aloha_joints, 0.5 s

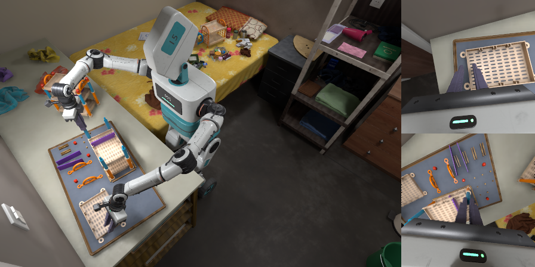R joints 111 40 -99 79 -75 97 77, 529 -255 247, 1 0 -100, -63 -78 0, 8. L joints 97 21 -124 57 -81 43 32, 719 205 67, 47 -5 -88, -10 -99 0, 27. Torso joints 349. Base. Camera 650 701 1218, -44 -41 -80, -70 71 3
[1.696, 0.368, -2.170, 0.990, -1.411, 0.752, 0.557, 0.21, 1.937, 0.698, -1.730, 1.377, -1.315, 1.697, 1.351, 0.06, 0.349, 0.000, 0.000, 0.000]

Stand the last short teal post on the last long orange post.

[1.690, 0.361, -2.166, 0.975, -1.405, 0.757, 0.547, 0.21, 1.900, 0.710, -1.742, 1.392, -1.331, 1.661, 1.351, 0.00, 0.348, 0.000, 0.000, 0.000]
